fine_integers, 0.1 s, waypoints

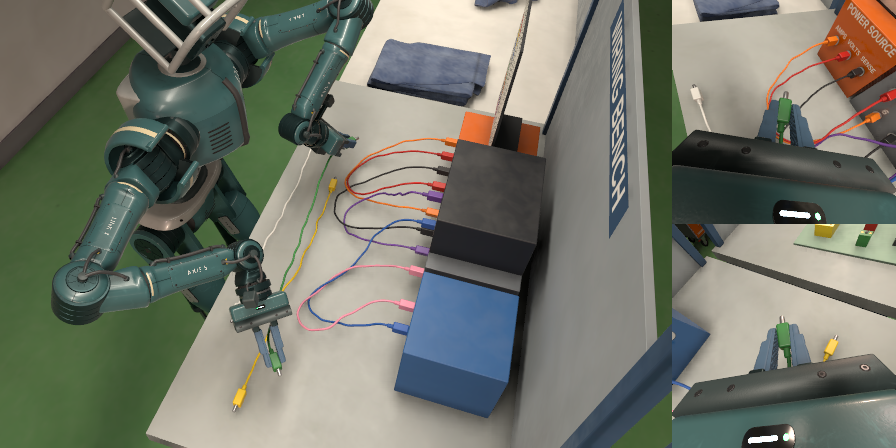R 395 -443 127, 50 -59 -63, -77 -64 -1, 17. L 358 175 159, 43 67 -61, 83 -55 -1, 17. Base. Camera 643 -926 1166, -17 62 -76, 95 30 3
39481,-44251,12718,23087,-10863,11045,1675,35811,17472,15944,-21938,-11702,-10787,1674,0,0,0

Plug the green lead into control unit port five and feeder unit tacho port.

41331,-47701,13193,23723,-9891,11572,36,37257,12245,16430,-22901,-10576,-11271,0,-12,-11,-1
